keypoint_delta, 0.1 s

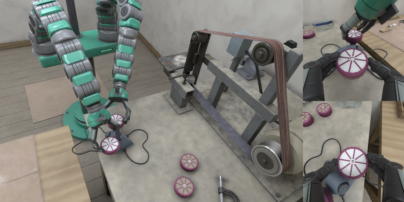R -112 719 476, 37 81 -45, -77 -1 -64, 69, tips 0 -46 145, 12 39 146, -12 42 147. L -104 726 609, -4 44 -90, -100 3 6, 67, tips 0 41 145, 12 -40 146, -12 -46 147. Camera 1610, 6 70 71, 100 -8 0

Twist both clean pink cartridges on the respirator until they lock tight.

R516504510469501459471503509t500521498i500485499m500483498 L480506497508500502479505503t500475495i500525496m500532495
